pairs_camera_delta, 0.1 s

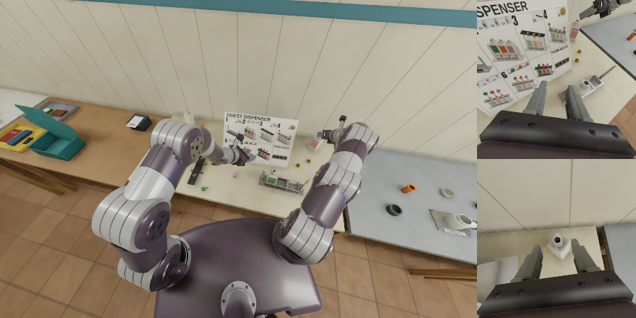R 510 -144 939, 8 -18 98, 99 9 -6, 56. L 59 -20 787, 64 -3 77, 59 67 -46, 37. Base. Camera 1709, 0 -57 -82

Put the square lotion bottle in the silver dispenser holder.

R: position x=+6 y=-11 z=+14 rotation rx=+0.9 ry=+0.2 rz=+0.4 | L: position x=-9 y=-7 z=-2 rotation rx=-0.1 ry=-0.2 rz=-0.3 | base forward=+0 left=+0 turn_left=+0.0
